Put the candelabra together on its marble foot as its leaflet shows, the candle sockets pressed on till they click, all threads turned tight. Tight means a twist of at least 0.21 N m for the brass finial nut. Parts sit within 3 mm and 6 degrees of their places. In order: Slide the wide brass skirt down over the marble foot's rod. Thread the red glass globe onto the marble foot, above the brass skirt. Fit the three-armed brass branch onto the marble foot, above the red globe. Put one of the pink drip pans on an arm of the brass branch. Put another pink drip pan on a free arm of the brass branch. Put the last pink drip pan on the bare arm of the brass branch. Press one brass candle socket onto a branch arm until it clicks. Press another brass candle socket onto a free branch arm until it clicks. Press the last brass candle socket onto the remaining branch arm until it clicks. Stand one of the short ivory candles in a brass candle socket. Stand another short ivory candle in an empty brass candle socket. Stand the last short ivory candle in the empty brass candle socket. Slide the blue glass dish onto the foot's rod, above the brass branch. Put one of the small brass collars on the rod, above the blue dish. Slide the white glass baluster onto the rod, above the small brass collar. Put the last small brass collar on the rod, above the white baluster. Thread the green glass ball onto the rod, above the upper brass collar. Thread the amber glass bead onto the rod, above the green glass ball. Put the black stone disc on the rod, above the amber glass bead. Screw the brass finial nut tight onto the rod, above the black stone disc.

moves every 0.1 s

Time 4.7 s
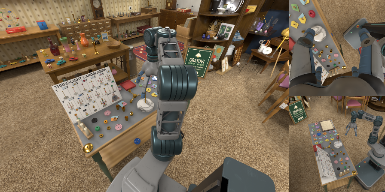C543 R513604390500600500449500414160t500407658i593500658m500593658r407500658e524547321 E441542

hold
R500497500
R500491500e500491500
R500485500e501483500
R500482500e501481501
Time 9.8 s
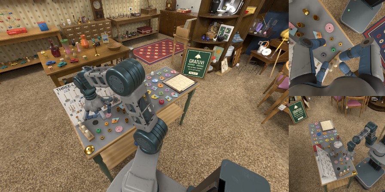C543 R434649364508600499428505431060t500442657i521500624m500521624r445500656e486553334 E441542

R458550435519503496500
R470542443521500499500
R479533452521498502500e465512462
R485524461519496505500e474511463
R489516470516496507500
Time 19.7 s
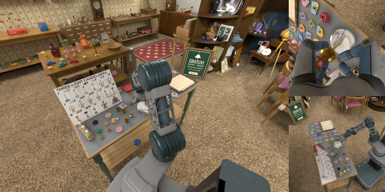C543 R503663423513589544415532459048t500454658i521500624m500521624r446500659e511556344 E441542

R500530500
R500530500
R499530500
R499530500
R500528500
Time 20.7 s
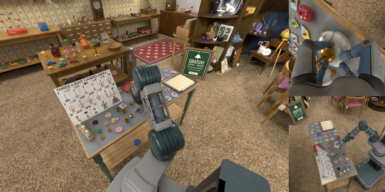C543 R503686423513589544415533459048t500454658i521500624m500521624r446500659e505567358 E441542

Rt500490500r497500500
Rt500476499r495500500
R500501500t500475498r494500500
hold
Rt500503500r499500499
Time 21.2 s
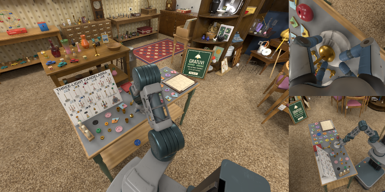C543 R503686423513589544415532459073t500429657i521500624m500521624r441500659e505567358 E441542

Rt500511501r501500499
Rt500512501r502500499
hold
hold
R500492498
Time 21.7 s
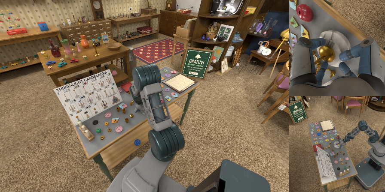C543 R503686423512589544415532459061t500441658i521500624m500521624r442500658e505567358 E441542

R501485495500499500500
R508481487499498500500
R517482480499497501500
R529488474498496501500
R538494472498496500500
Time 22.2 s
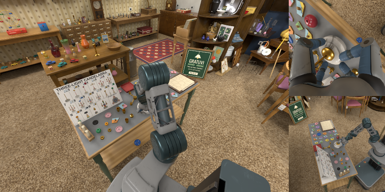C543 R510678415510590543416531455060t500442658i521500624m500521624r443500658e513560349 E441542

R542498480498495500500
R543499493497495501500
R541500513497496501500e532507500
R537501530498496500500
R530503540498495500500
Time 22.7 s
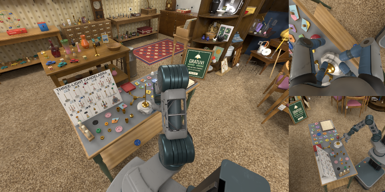C542 R531678416506591540421529447060t500442658i521500624m500521624r443500658e529561347 E441542

R523506544498495501500
R517509541499495501500
R511511534499496500500
R506510525
R502507517500499500500
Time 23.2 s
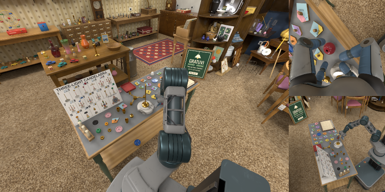C543 R539683435503593537425526440060t500442658i521500624m500521624r443500658e534571359 E441542

R501504508
hold
R499500500501500500500
hold
R500500500
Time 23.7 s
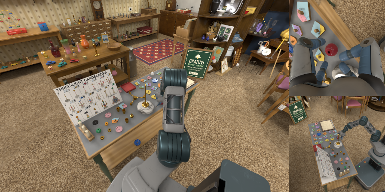C543 R540684437502593537425526439060t500442658i521500624m500521624r443500658e534573361 E441542

R499505501
R499511501
R500516500
R500517500
R500514500
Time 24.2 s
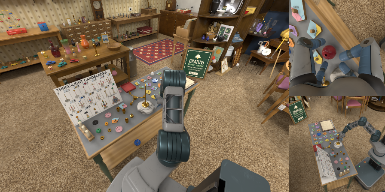C543 R539690438502593537425526439060t500442658i521500624m500521624r443500658e534577364 E441542

R500511499
R500506499
hold
hold
hold
Rt500515500r514500500
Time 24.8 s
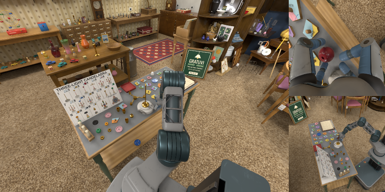C543 R539693437502593538425526439060t500442658i521500624m500521624r443500658e534578365 E441542

hold
Rr512500500
Rt500506499
R500500500t500507499r507500499
Rt500508499r510500498
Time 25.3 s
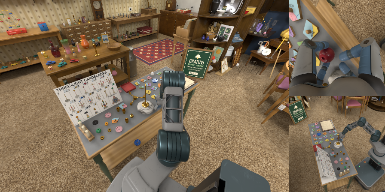C543 R539693437502593538425526439046t500456658i521500624m500521624r453500658e534578365 E441542

Rt500509499r513500498
Rr516500497
Rt500507498r517500496
Rr517500496
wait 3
R500499500
R500494500
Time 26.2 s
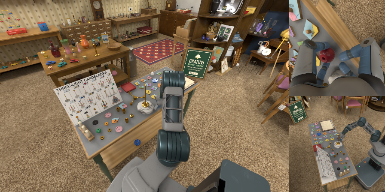C543 R539692437502593537425526439045t500457658i521500624m500521624r455500658e534578365 E441542

R500488500
R500481500
R500477500
R500479500
R500484500
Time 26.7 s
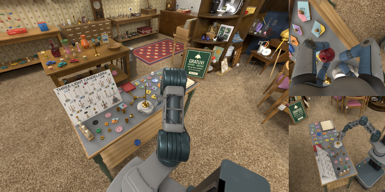C543 R539683437502593537425526439045t500457658i521500624m500521624r455500658e534573361 E441542

R500491500
hold
hold
hold
R499491499500501500500
R497482499500502500500
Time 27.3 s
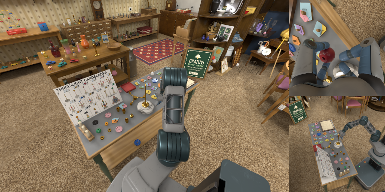C543 R539680437502593537425526440045t500457658i521500624m500521624r455500658e534571360 E441542

R493473498500504500500
R489468497500505500500e492485483
R484460495500507500500
R480454493500508500500
R475453492500508500500
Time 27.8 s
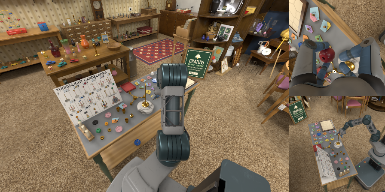C543 R533661435506593537419526448045t500457658i521500624m500521624r455500658e529561351 E441542

R473454492500508500500
R473454491500508500500
R472455490499508500500
R470456490499508499500
R470456491500508499500
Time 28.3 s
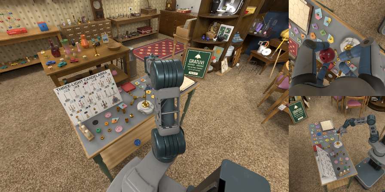C543 R519638430512593536412526461045t500457658i521500624m500521624r455500658e520553339 E441542

R469457491500508500500
R470459490499508500500
R473465491499507500500
R477474493499506500500
R484486495500504500500
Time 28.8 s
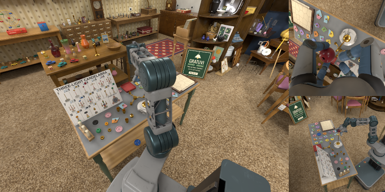C543 R505618425516593534407526473045t500457658i521500624m500521624r455500658e512550335 E441542

R489497497500502499500
hold
hold
R500499500
hold
